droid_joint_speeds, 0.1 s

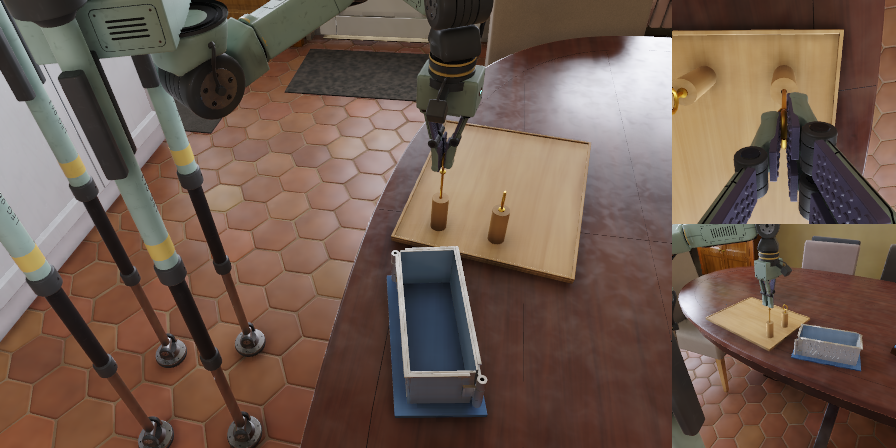R joints -37 103 73 116 71 99 35, 605 -162 920, 0 0 -100, -89 46 0, 3. Torso joints 592. Base. Camera 428 -818 1431, 0 72 -69, 100 -7 -7

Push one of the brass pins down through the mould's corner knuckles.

[0.10, 0.12, -0.08, -0.02, -0.13, 0.00, -0.30, 1.00, 0.000, 0.000, 0.000, 0.00]
